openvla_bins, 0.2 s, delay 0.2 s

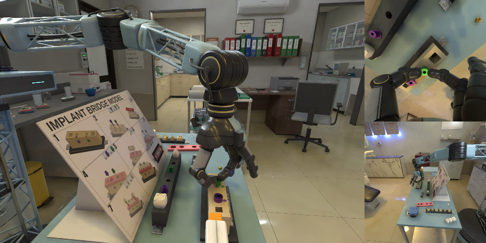R 91 153 501, 1 96 29, 83 -17 52, 12, tips 0 -20 157, 30 107 170, 0 15 160, -30 106 170. Camera 1224, -1 -96 -29

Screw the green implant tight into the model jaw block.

128 128 128 129 181 144 0 128 128 128 128 127 128 128 128 128 128 125 129
